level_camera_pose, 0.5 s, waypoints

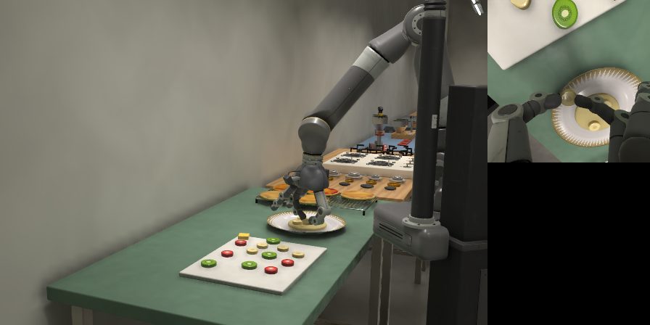R 191 457 1629, -5 100 6, -57 -8 82, 21, tips 0 -24 158, 30 122 160, 0 20 161, -30 122 160. Base. Camera 510, 0 17 99, 100 -1 0
R548614657495600506443492582021t500500500i500500500m500500500r500500500 B500500500

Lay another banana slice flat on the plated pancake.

R554618677497599510464489593017t500501499m500498499
